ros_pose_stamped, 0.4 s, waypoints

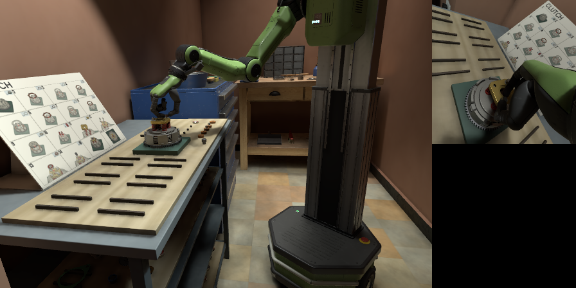R 691 -224 932, 0 0 -100, 98 -18 0, 4, tips 20 32 106, 18 58 108, 7 45 70, -10 41 62. Base. Camera 1144 553 1121, -62 -72 -31, -75 66 -5
pose: {position: {x: 0.6907, y: -0.2240, z: 0.9319}, orientation: {x: -0.770, y: -0.638, z: -0.001, w: 0.002}}
gripper: {position: 0.0040}
thumb: {thumb_x: 0.0202, thumb_y: 0.0325, thumb_z: 0.1064}
index: {index_x: 0.0184, index_y: 0.0583, index_z: 0.1083}
middle: {middle_x: 0.0067, middle_y: 0.0447, middle_z: 0.0703}
ring: {ring_x: -0.0101, ring_y: 0.0415, ring_z: 0.0616}
base: {forward: 0.0000, left: 0.0000, turn_left: 0.000}

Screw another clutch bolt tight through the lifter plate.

pose: {position: {x: 0.6911, y: -0.2247, z: 0.9319}, orientation: {x: -0.769, y: -0.639, z: -0.001, w: 0.003}}
gripper: {position: 0.0014}
thumb: {thumb_x: 0.0092, thumb_y: 0.0339, thumb_z: 0.1061}
index: {index_x: 0.0273, index_y: 0.0552, index_z: 0.1082}
middle: {middle_x: 0.0067, middle_y: 0.0447, middle_z: 0.0704}
ring: {ring_x: -0.0101, ring_y: 0.0415, ring_z: 0.0608}
